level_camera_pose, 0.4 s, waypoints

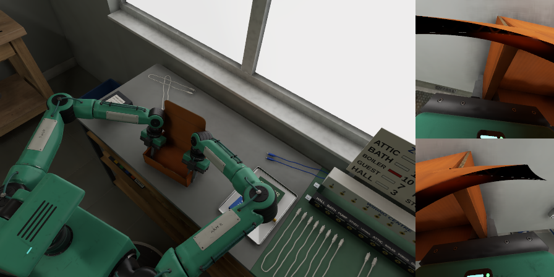R -36 1065 562, -21 91 -36, 85 -1 -53, 9. L -230 1069 685, -20 93 -31, 85 1 -53, 9. Base. Camera 1888, 3 80 59, 100 -4 0
R491766390479591464585499447009 L442767421480593469585501447009 B500500500

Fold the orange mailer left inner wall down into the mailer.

R491764390477589461585499447036 L442764420476589461585500448033
